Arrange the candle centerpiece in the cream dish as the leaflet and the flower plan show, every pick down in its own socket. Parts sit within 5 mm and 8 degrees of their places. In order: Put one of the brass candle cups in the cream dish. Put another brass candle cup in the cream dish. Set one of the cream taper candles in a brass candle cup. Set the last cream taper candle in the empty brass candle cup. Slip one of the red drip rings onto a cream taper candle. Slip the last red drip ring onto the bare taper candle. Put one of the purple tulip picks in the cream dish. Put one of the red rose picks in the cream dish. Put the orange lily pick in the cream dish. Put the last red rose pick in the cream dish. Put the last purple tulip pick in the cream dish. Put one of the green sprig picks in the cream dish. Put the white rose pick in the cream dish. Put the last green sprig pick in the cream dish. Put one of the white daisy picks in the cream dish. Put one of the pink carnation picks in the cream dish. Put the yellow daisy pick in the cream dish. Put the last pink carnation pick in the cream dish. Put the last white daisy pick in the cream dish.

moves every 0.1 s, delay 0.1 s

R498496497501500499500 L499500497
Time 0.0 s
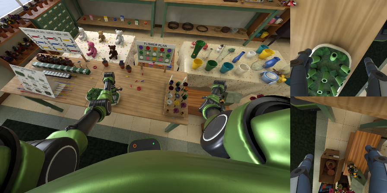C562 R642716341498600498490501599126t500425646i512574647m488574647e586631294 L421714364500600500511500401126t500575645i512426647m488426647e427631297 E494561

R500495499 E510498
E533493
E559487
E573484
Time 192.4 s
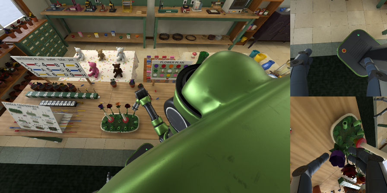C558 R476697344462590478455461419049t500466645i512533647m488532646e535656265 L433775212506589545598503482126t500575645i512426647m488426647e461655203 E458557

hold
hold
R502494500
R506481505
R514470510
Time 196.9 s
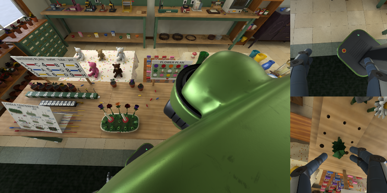C558 R631700373494599514408500461055t500463645i512536646m488535646e557649296 L433775212506589545598503482126t500575645i512426647m488426647e460655203 E458557

R500520498
R500519498
R500513498
hold
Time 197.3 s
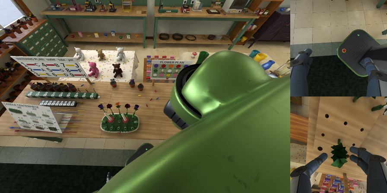C558 R631706373494599514408500461055t500463645i512536646m488535646e557649296 L433775212506589545598503482126t500575645i512426647m488426647e460655203 E458557

hold
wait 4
R500499498
hold
hold
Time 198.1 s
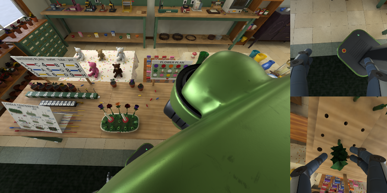C558 R631707373494599514408500461055t500463645i512536646m488535646e557649296 L433775212506589545598503482126t500575645i512426647m488426647e460655203 E458557

hold
Rt500504500i500496500m500496500
Rt500505500i500495500
Ri500495500m500496500
Rt500505500i500495500m500496500
Rt500505500i500495500m500496500
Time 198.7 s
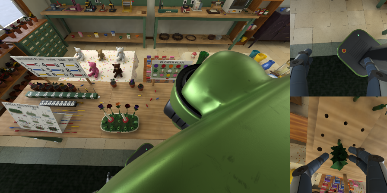C558 R631707373494599514408500461047t500467645i512532647m488532646e557649296 L433775212506589545598503482126t500575645i512426647m488426647e460655203 E458557

Ri500495500m500496500
Rt500504500i500495500m500496500
Rt500499500i500501500m500496500
Rt500502500i500498500m500499500
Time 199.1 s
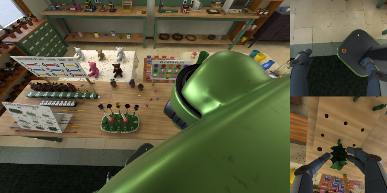C558 R631707373494599514408500461040t500471645i512528647m488528646e557649296 L433775212506589545598503482126t500575645i512426647m488426647e460655203 E458557

Rt500506499i500496499m500497500
Rt500510498i500493498m500495499
hold
R500498497t500509497i500492498m500493498
R500490497t500509498
R500480497
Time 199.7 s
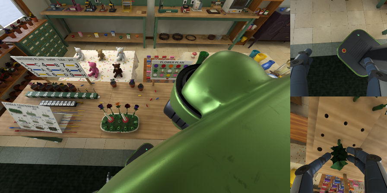C558 R631707372494599514408500461038t500472645i512527646m488528646e557649295 L433775212506589545598503482126t500575645i512426647m488426647e460655203 E458557

R500472498
R499469498
R494470497
R487473496
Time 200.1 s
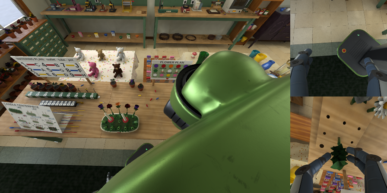C558 R631698372494599514408500461038t500472645i512527646m488528646e556649295 L433775212506589545598503482126t500575645i512426647m488426647e460655203 E458557

R478477494
R471481493
R468485493
R470490493
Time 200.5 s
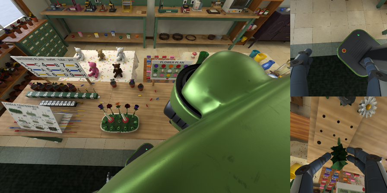C558 R623690371495599514408500461038t500472645i512527646m488528646e553651293 L433775212506589545598503482126t500575645i512426647m488426647e460655203 E458557

R480494495
hold
R497500498
hold
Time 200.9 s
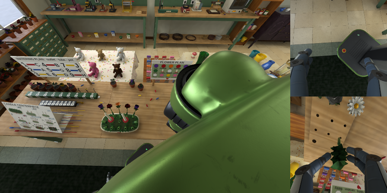C558 R617687370495599514408500461038t500472645i512527646m488528646e548653290 L433775212506589545598503482126t500575645i512426647m488426647e460655203 E458557

hold
hold
B501502500
B503507500
B507515500
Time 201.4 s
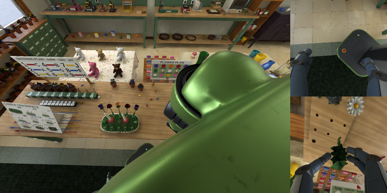C558 R616688370494599514408500461038t500472645i512527646m488528646e548653290 L433775212506589545598503482126t500575645i512426647m488426647e460655203 E458557

B511523500
B514532500
B517539501
B520545502
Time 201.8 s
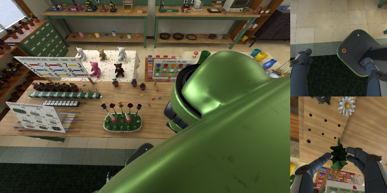C558 R615688370494599514408500461038t500472645i512527646m488528646e545653289 L431775211506589545598503482126t500575645i512426647m488426647e457655201 E458557

B523549502
B526553500
B529556499
B531559499
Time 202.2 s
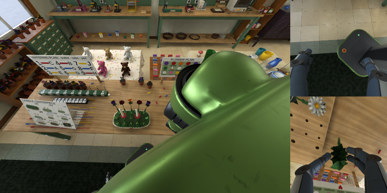C558 R612688371494599514408500461038t500472645i512527646m488528646e542653291 L429775212506589546598503482126t500575645i512426647m488426647e453656203 E458557

R501501499 L500502499 B532561499
B531562499
B530562500
B529562500
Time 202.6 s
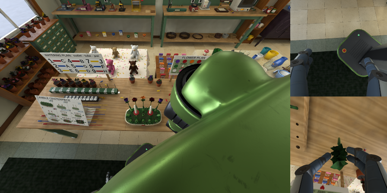C558 R614688370494599514408500461038t500472645i512527646m488528646e544653290 L430775212506589545598503482126t500575645i512426647m488426647e455656202 E458557

B528560500
B526556500
B524552500
B522547500
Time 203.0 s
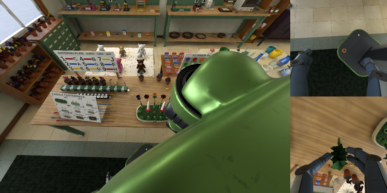C558 R614688371494599514408500461038t500472645i512527646m488528646e545653291 L430776212506589546598503482126t500575645i512426647m488426647e456656203 E458557

B519541500
B516534500
B513527500
B509519500
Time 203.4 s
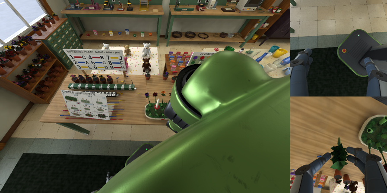C558 R615688371494599514408500461038t500472645i512527646m488528646e546653291 L431776212506589545598502482126t500575645i512426647m488426647e457656203 E458557

B505511500
hold
hold
hold
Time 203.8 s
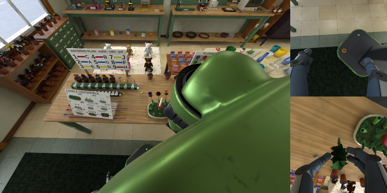C558 R615688371494599514408500461038t500472645i512527646m488528646e546653291 L431776212506589545598502482126t500575645i512426647m488426647e457656203 E458557

hold
hold
R491485496499499499500
R485472496497497498500 L500502497
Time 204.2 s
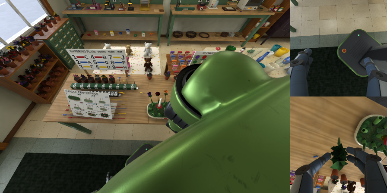C558 R613688370494599514408500461038t500472645i512527646m488528646e543653290 L429775212506589545598503482126t500575645i512426647m488426647e454656202 E458557

R472463494494495495500
R458463493492493494500
R446466491492491493500
R439469490493491492500
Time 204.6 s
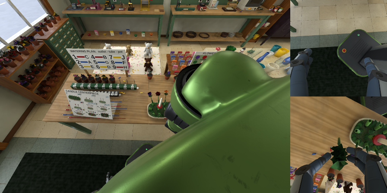C558 R605677369498600508410502456038t500472645i512527646m488528646e541654290 L430775212506589545598503482126t500575645i512426647m488426647e455656202 E458557

R435473491494490492500
R434476492495490492500
R433480495496490492500
R433483497497490491500 L500502498
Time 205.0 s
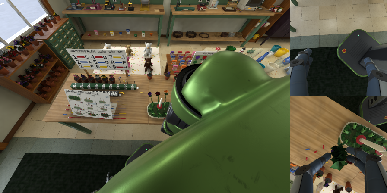C558 R582666367510600501417508445038t500472645i512527646m488528646e532656284 L430775212506589545598503482126t500575645i512426647m488426647e456656202 E458557

R432485499498490491500
R431487499499490491500
R430490499499490491500
R429493499500490491500
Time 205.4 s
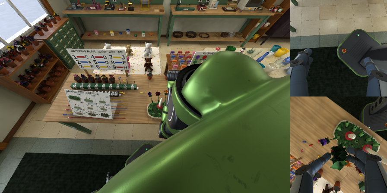C558 R562661367520598500424515436038t500472645i512527646m488528646e528656280 L430775212506589545598503482126t500575645i512426647m488426647e456656202 E458557

R428497498500490491500
R428500497500490490500
R429505495500490490500
R429509494500491489500
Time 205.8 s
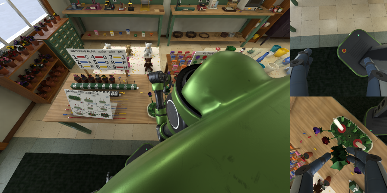C558 R538659367531595503435523428038t500472645i512527646m488528646e526656278 L430775212506589545598503482126t500575645i512426647m488426647e456656202 E458557

R430514492500491489500
R431518491499492489500
R432523490499493490500
R434527488498494490500
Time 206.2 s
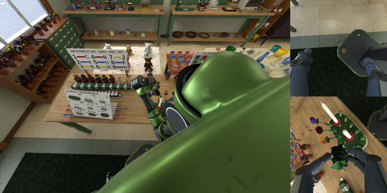C558 R515663365543590507446532422038t500472645i512527646m488528646e523656279 L430775212506589545598503482126t500575645i512426647m488426647e456656202 E458557

R437533487498495490500
R440537486497496490500
R445543485496496489500
R450547484496497489500
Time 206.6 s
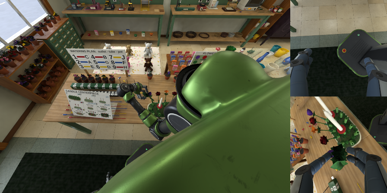C558 R491675361555583507457536418038t500472645i512527646m488528646e514655284 L431775212506589545598503482126t500575645i512426647m488426647e456656202 E458557

R459552483496496490500
R468554483496496492500
R484550486497496494500
R497540490498498496500
